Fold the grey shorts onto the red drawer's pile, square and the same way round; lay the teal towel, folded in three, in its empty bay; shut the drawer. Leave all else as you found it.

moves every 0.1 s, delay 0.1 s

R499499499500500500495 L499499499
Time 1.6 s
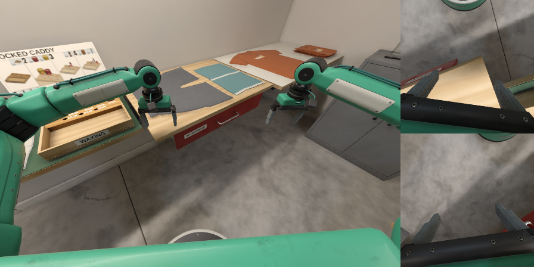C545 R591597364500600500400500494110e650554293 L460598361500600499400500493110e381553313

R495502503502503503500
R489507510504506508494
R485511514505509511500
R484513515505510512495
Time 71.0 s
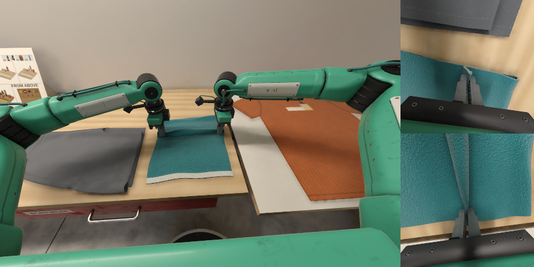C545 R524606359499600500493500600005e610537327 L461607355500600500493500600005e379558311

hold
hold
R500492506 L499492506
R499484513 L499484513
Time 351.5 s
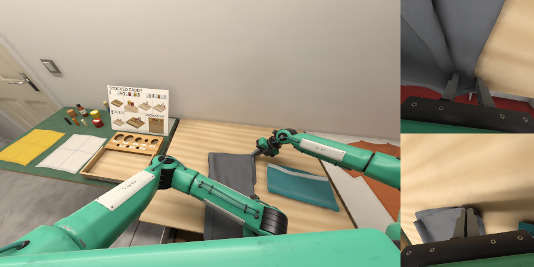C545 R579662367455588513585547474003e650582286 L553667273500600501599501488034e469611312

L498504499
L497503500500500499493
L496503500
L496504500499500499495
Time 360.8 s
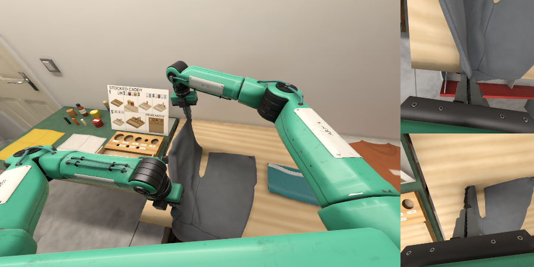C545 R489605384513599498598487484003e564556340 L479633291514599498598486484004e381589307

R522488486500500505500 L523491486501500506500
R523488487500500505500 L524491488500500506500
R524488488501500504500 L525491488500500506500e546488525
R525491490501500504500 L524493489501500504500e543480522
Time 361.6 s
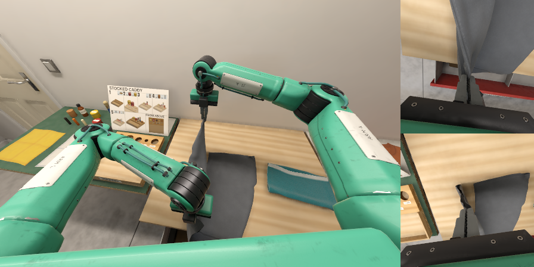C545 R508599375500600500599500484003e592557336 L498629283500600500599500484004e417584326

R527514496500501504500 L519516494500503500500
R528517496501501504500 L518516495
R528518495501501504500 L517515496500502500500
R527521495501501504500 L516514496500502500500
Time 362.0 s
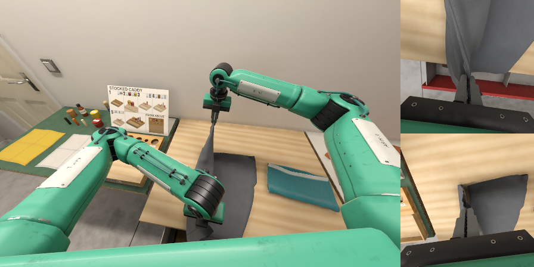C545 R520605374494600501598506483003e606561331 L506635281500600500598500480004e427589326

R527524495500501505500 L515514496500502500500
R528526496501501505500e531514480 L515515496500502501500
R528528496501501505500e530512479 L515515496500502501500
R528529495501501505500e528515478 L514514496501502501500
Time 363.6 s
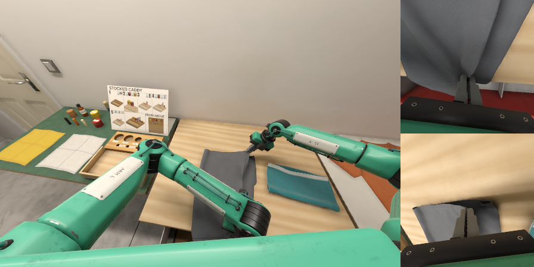C545 R571655368460591510588541477003e648581290 L532660276488599504594512468004e459599321

R514511498501500503500 L506505498501503502500
R511508498501500502500 L504504498501503502500
R507506498500500502500 L502503498
R503503498 L501501499501501501500
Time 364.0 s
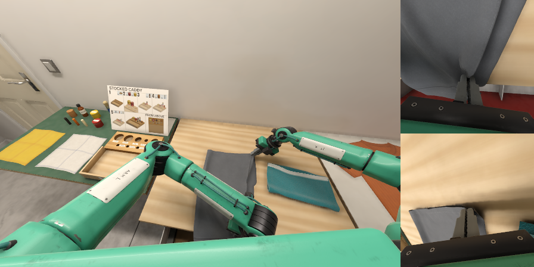C545 R578660367456589512586546477003e650582286 L536663276485599506592516465004e465600320

R501500499
hold
hold
hold
hold
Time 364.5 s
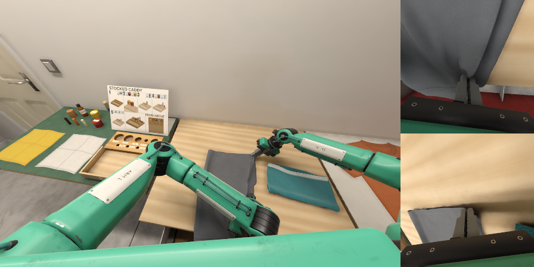C545 R579662367455588512585547477003e650583285 L536663276484598507592518465004e466600319

R498498499
L498500499
hold
hold
hold
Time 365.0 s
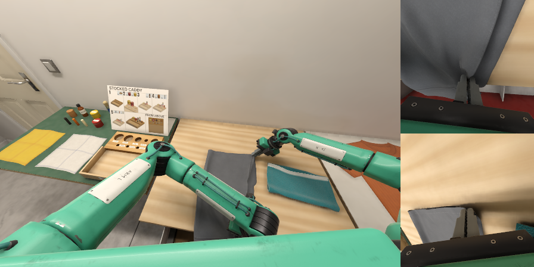C545 R579661367455588512585547477003e650583286 L536663276484598507592518465004e465600319

R500500499501500500510 L501500499500500500510
R502502499500500500516 L503501498500500500516
R504503498500500498500 L506501497
R506502498499500496500 L508500495
R507500497498500494500 L510499495
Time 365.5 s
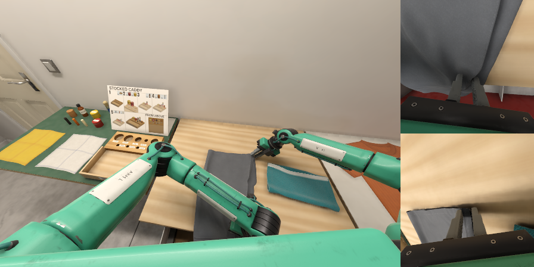C545 R580663367455589512586546477019e650583285 L537664275484598506592518465020e467600319

R508497497498500492506 L511497495500500499504
R509492497497500489500 L512492495499500498500
R508486498497500486506 L510485495499500496506
R504477497496500485500 L506477498498498494500
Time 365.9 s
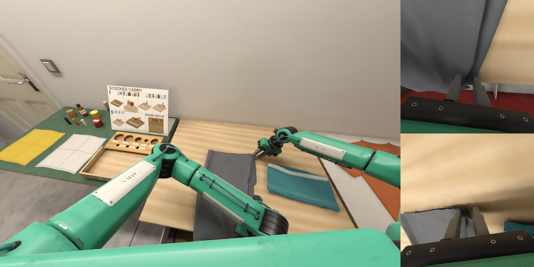C545 R584662366466594509590535476025e650581287 L542662273485599506592516464024e471600317

R498471495496500486503 L499470501497496492505
R494474492497499489500e497488510 L486469507498492493500
R491482488498499492504 L474472512499489495506
R491486486499499494500 L467475515499487496500
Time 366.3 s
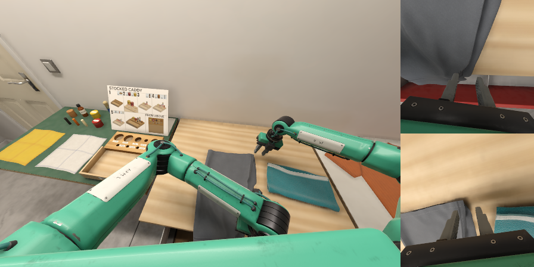C545 R584652364484599504595516475034e648577291 L542651274494600502595506470035e465598320

R491487486499499494503 L466478515499487497503
R491487486498499494500 L466483516500486497500e456500506
R490487486498498495504 L466488517500486498500
R490486486498498495500 L464493518500485499500
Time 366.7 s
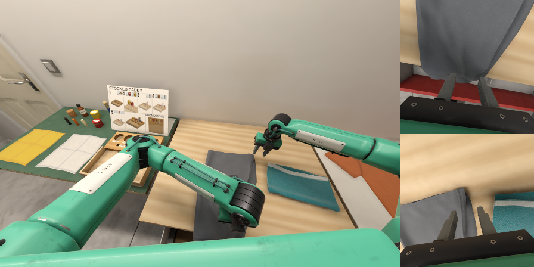C545 R581647359493600502597507476041e648575292 L528642281499600501599501489044e447596324

R491487487499499495500 L463495518500485500500
R494492491499499496500 L463496518500484500500
L463496519500484500500
L463497520500485500500
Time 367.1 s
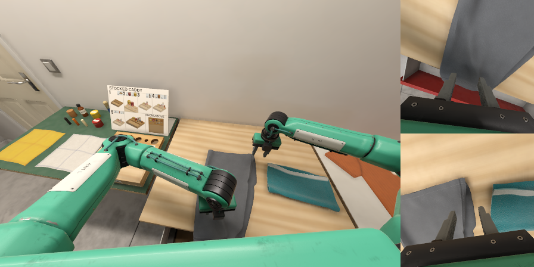C545 R578642354500600500597500478045e647574294 L513640289501600500599499511044e428596324

R500499499 L462498520500485501500
L461498520500484501500
L461498521500484500500
L461498521500485500500
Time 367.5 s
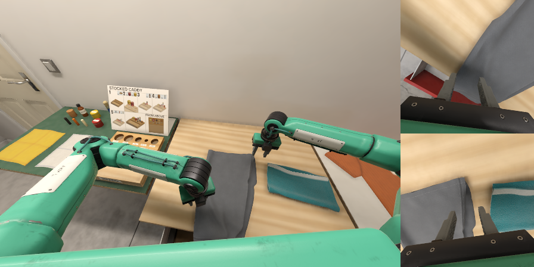C545 R578642354500600500597500478045e647574294 L498639298500600500594500533044e408594320

L463499520500486500500
L476499513500491500500
hold
hold
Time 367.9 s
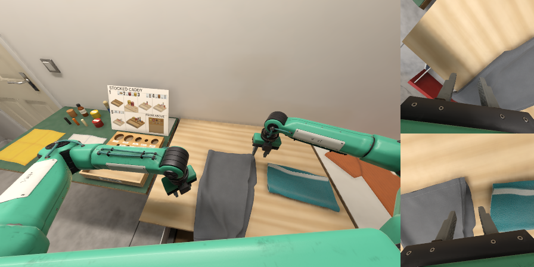C545 R578642354500600500597500478045e648574294 L484639306501600500586500551044e392591313

hold
hold
hold
R482502503500499500513
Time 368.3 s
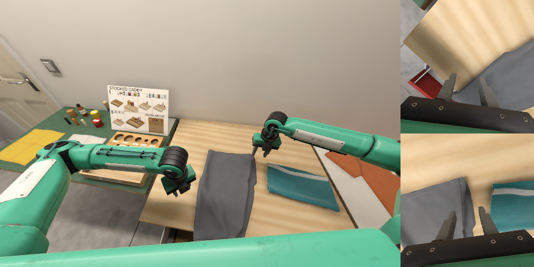C545 R578642354500600500597500478045e647574294 L484639306500600500586500551044e392591313

R466507508500497500526
R459511510500496500500
R460514510500496500513
R463516509501496500500 L499500499501499500500
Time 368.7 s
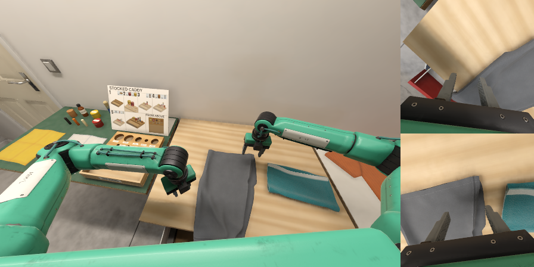C545 R567645357500600499598500481071e641577302 L484639306500600500586500551044e392591313

R465517508501496500510
R467518508500497500500 L499499498500500500500
R468521508500498500506e472512521
R470525508
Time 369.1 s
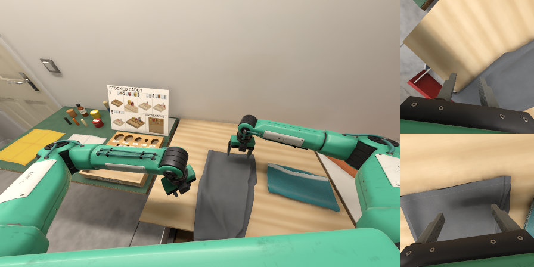C545 R552653361500600500599500486094e630583312 L484639306500600500586500551044e392591313

R473526508501499500500
R484522504
R494516500
R500509499
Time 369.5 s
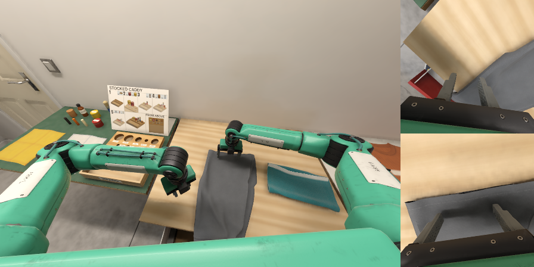C545 R542664364500600500599500488100e620589318 L484639306500600500586500551044e392591313

R500505499
hold
R500502500
R501502503 L500500500
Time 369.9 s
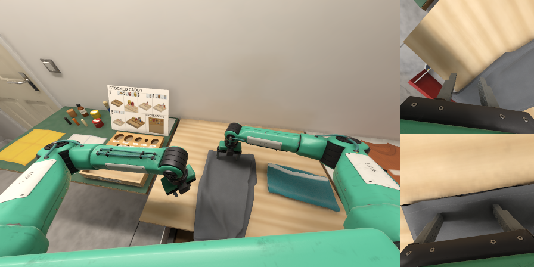C545 R542666364500600500599500488100e619590318 L484639306500600500586500551044e392591313

R501501508500501500500
R502502512
R503502515500501500500
R504501517
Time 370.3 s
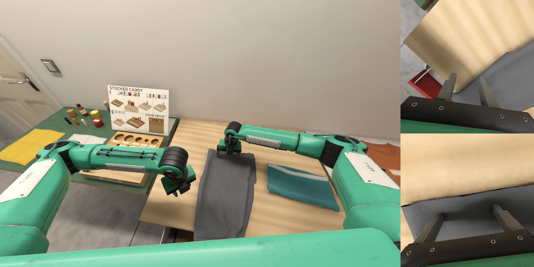C545 R542666367500600500599500487100e618590319 L484639306500600500586500551044e392591314

R504502518501501500500
R504502518501502500500
R504501518 L500499499
R503501518500501500500
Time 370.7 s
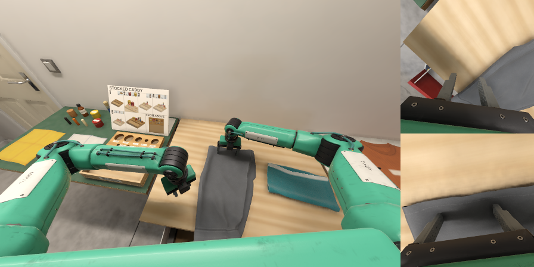C545 R543666374500600500599500485100e616590320 L484639306500600500586500551044e392591314

R503502517500501500500
R503502514
R503501511501501500500
R502501507
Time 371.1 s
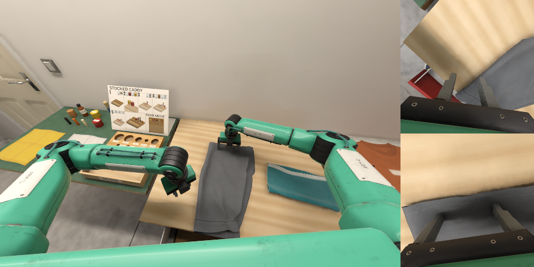C545 R545666381500600499599500484100e613590322 L484639306500600500586500551044e392591314

hold
hold
hold
R501502502
R502502505500501500500
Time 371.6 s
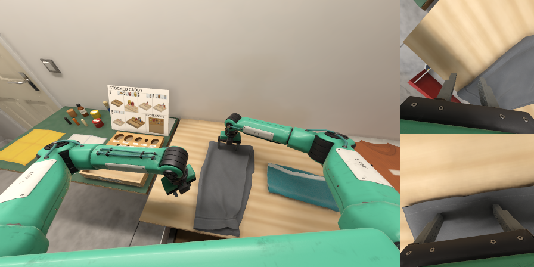C545 R545666383500600500599500484100e612590323 L484639306500600500586500551044e392591313

R502501507
R502502508
R502502508
R502500507501501500500
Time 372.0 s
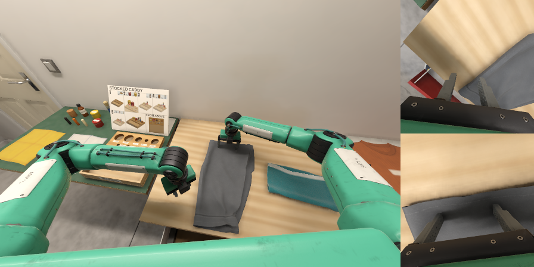C545 R545666385500600499599500483100e611590323 L484639306500600500586500551044e392591313

R501495504
R501489501501499500495
R502483495500492500500
R504479490500486500493
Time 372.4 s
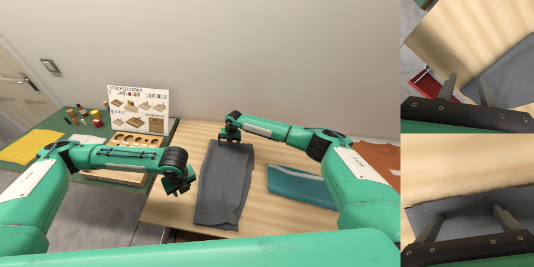C545 R546664387500600500599500483099e611589323 L484639306500600500586500551044e392591313

R504481488500483500495
R505486489500482500496
R505493489500481500500
R506497489500481500500
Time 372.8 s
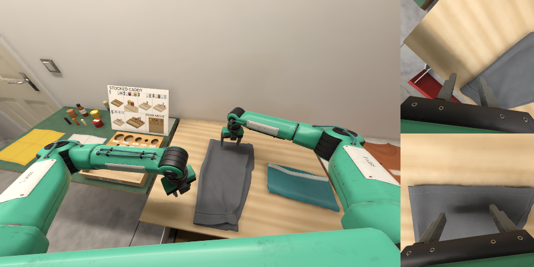C545 R547657383500600500600500506088e615585322 L484639306500600500586500551044e392591313

R506499489500482500500
R506499489500482500495
R506500489500482500500e507495497
R506500489500482500500
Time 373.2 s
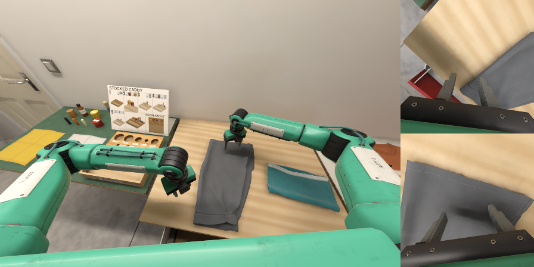C545 R550657379500600500595500533083e620584320 L484639306500600500586500551044e392591313

R508500490500482500500
R508500489500482500495
R508500489500482500500
R508500490500482500500
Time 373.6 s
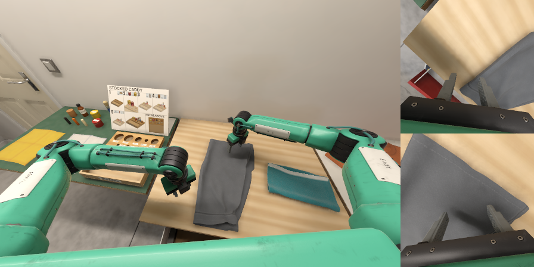C545 R553657375500600500583500557078e624582318 L484639306500600500586500551044e392591313

R508501490500482500500
R509502490500482500495
R510505490500482500500
R510508490500482500500
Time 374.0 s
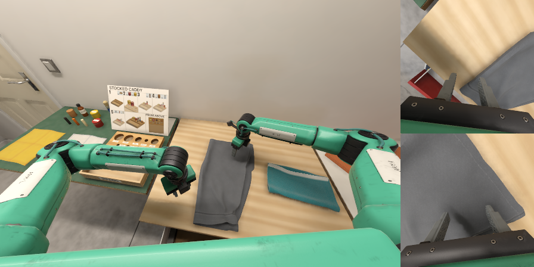C545 R557658371500600501565500576073e628581315 L484639306500600500586500551044e392591313

R511511491499482500500
R512512491500483500500
R513509492500489500500
R515505492500496500497
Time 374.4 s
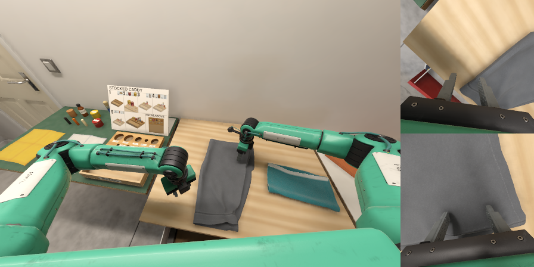C545 R562662367500600500543500590073e631582311 L484639306500600500586500551044e392591313

R516501492
R518500491
R519500491
R520500491
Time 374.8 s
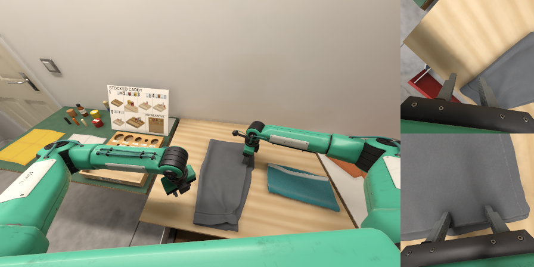C545 R568664364500600500539500592070e636581307 L484639306500600500586500551044e392591313

R519500491
R518499491
R518498491
R517496491
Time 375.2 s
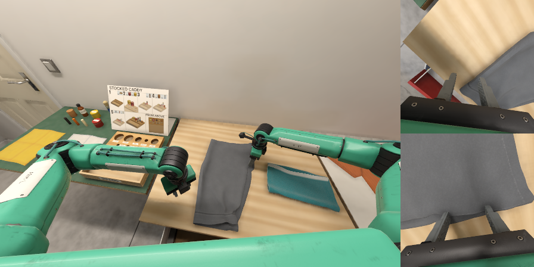C545 R577664361500600500539500592070e641580301 L484639306500600500586500551044e392591313

R514490492e509490491
R511483494
R505475497
R500473499
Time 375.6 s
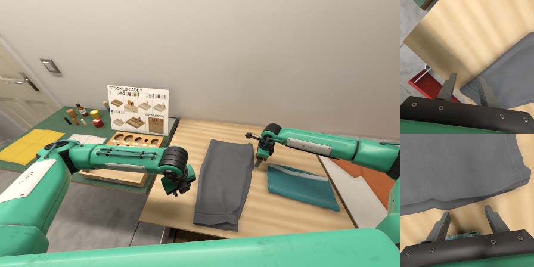C545 R583661358500600500539500592070e646576296 L484639306500600500586500551044e392591313

R498480500
hold
hold
hold
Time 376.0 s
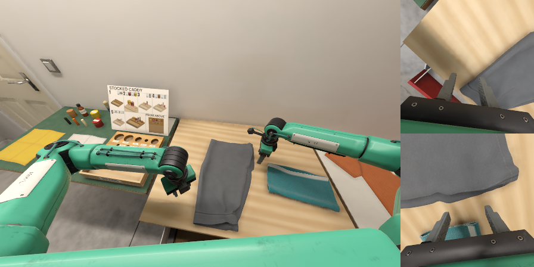C545 R583653358500600500539500592070e647573295 L484639306500600500586500551044e392591313

R499499499
L501500500500499500511
L512502505500493500500
L524505511500487500511
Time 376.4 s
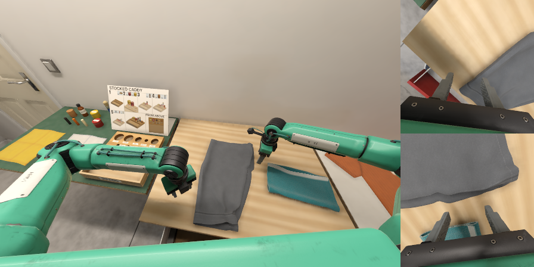C545 R583653358500600500539500592070e647573295 L485639306500600500585500553055e392591314

L531507513500485500500
L531508513500484500511
L530510511500484499500
L530512510501484499511
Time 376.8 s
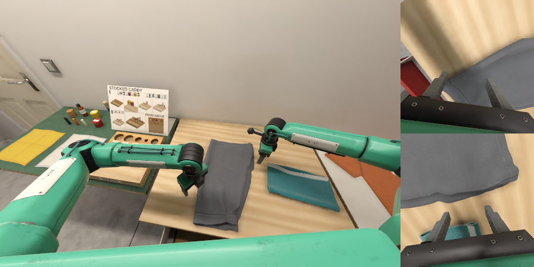C545 R583654358500600500539500592070e647573295 L497642312499600500571501570077e403595318

L530513510501484499500
L530514509500484500505
L529515508500486500500
L529516507501487499504
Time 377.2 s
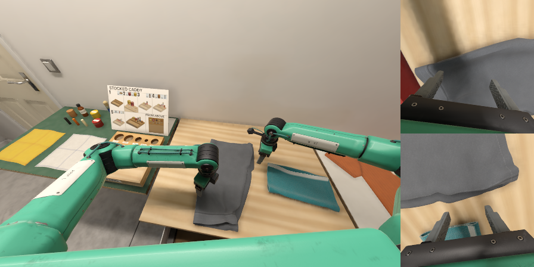C545 R583653358500600500539500592070e647573295 L510648316499600500553501585093e416601319

L529519506501488499500
L528521505500488500503
L528523504500488500500
L527524503500489499500
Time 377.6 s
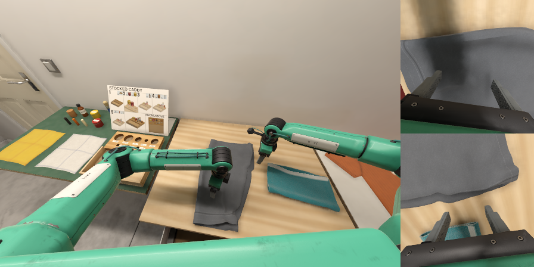C545 R583653358500600500539500592070e647573295 L522657319499600500537501593100e428607319

L517522501501493499500
L505518500
L499512499
L499507499
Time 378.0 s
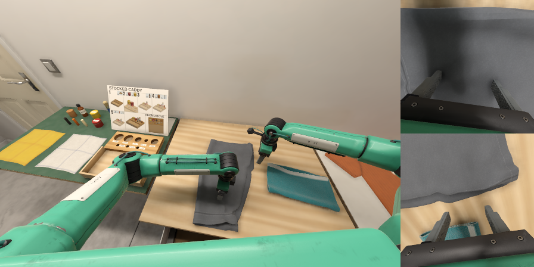C545 R583654358500600500539500592070e646573295 L528666320500600500529500596100e435612317

hold
L498502499
L495502497
L490502495
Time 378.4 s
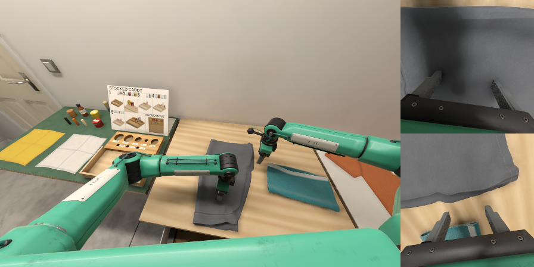C545 R583654358500600500539500592070e647573295 L528667320500600500529500596100e435612316

L486502493500501500500
L483502492
L481502490
L480502490
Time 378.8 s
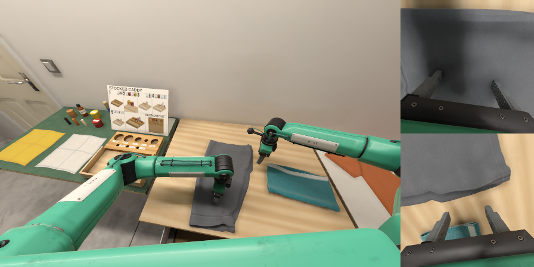C545 R583654358500600500539500592070e646573295 L523667318501600500530500595100e431613316

L479502490
L478502490
L478502489
L479502489500501501500
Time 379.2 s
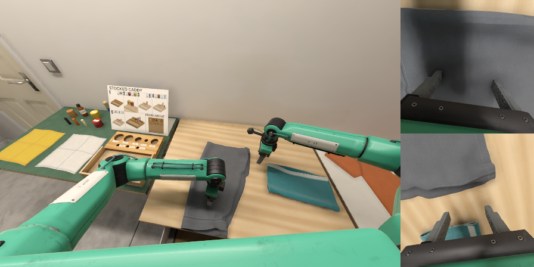C545 R583654358500600500539500592070e647573295 L516667314501600500530500595100e423613314

L481502490
L482502491
L484502492
L486502493
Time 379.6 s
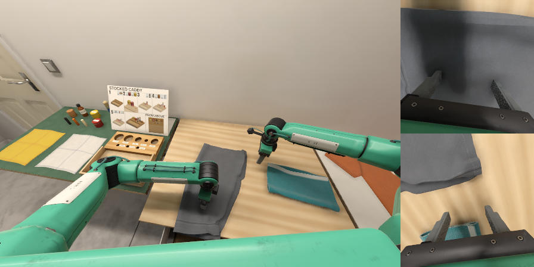C545 R583654358500600500539500592070e647573295 L509667311500600500531500595100e417613312

L491502495
hold
hold
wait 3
R492490490500497500500 L497502498501499500500
